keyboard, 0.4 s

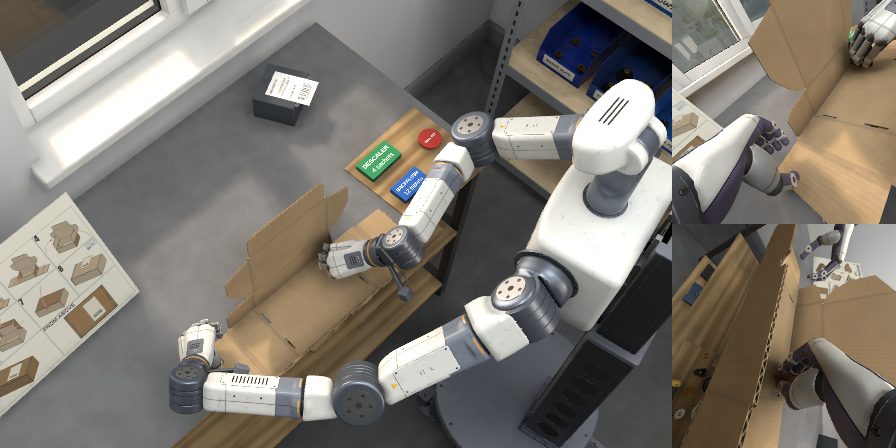R 25 1718 873, -22 83 51, -92 -1 -38, 0, tips 15 43 121, 22 54 124, 4 54 123, -12 54 120, -27 53 109. L -228 1697 658, 16 96 22, 17 19 -97, 41, tips 15 -19 125, 21 -75 126, 4 -75 125, -12 -76 122, -28 -77 109. Base. Camera 2538, 1 87 49, 100 -1 0

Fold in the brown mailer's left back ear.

L> d12 f11 w40 q2 l4 x11 thumb 0 -7 0 index 0 6 0 middle 0 5 0 ring 0 7 0 little 0 6 0
